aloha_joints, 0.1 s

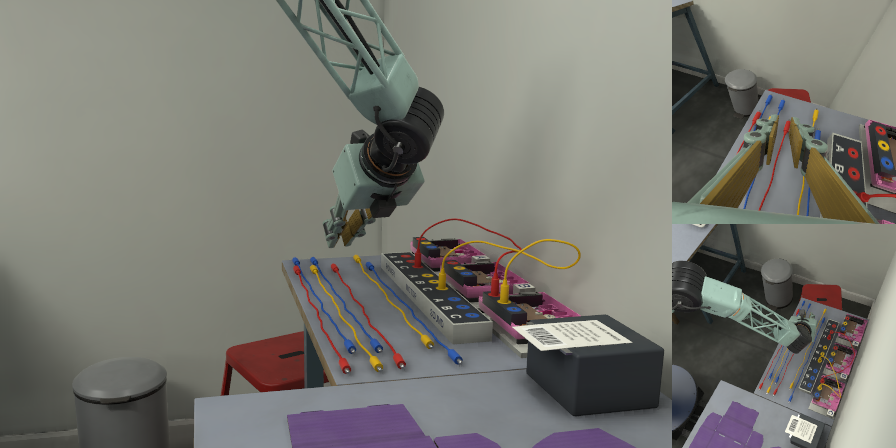R joints -22 52 87 67 55 53, 799 582 88, -15 75 -65, 98 20 0, 20. Torso joints 36. Base. Camera 550 -660 385, 19 96 -21, 98 -19 0
[-0.381, 0.906, 1.514, 1.165, 0.958, 0.920, 0.11, 0.036, 0.000, 0.000, 0.000]

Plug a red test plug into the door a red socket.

[-0.396, 0.925, 1.624, 1.487, 0.914, 0.720, 0.11, 0.036, 0.000, 0.000, 0.000]
